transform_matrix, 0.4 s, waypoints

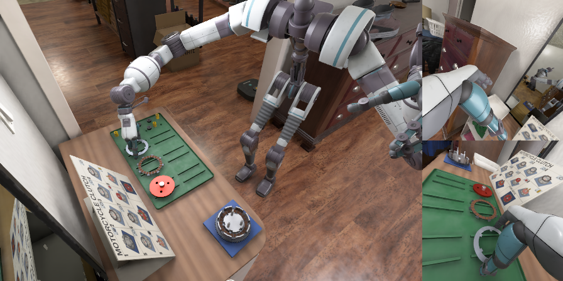R 756 -371 22, -5 5 -100, 70 72 0, 71, tips 21 -4 153, 21 119 156, 9 54 84. L 597 408 558, 67 -50 -54, -64 -76 -9, 119, tips 21 13 152, 30 -130 154, 6 -130 154. Base. Camera 1135 363 899, -54 -41 -73, -64 76 5
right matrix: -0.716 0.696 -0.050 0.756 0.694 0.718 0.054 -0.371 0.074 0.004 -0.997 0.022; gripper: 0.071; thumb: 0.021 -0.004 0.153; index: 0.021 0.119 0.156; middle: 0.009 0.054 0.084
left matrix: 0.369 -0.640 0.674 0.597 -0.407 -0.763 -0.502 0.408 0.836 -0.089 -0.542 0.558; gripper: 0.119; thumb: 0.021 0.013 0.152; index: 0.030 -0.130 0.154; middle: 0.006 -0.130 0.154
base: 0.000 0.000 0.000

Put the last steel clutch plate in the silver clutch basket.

right matrix: -0.717 0.696 -0.049 0.756 0.693 0.718 0.058 -0.371 0.075 0.007 -0.997 0.025; gripper: 0.055; thumb: 0.022 0.002 0.154; index: 0.021 0.116 0.157; middle: 0.009 0.055 0.081
left matrix: 0.370 -0.640 0.674 0.598 -0.407 -0.763 -0.502 0.408 0.835 -0.089 -0.543 0.557
